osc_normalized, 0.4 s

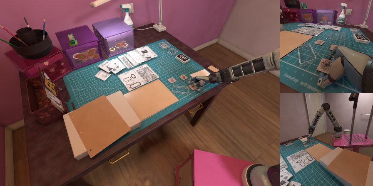R 724 305 756, -43 43 -80, 71 71 0, 32, tips 14 9 94, 13 70 95, 5 37 61, -8 34 54, -18 33 49. Camera 50 507 1454, 61 14 -78, 23 -97 0

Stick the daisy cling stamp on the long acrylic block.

[0.000, 0.000, 0.000, 0.000, 0.000, 0.000, 0.74, 0.006, 0.026, -0.020, 0.006, -0.026, -0.024, 0.000, 0.001, -0.027, 0.001, -0.001, -0.022, 0.003, 0.001, -0.019]
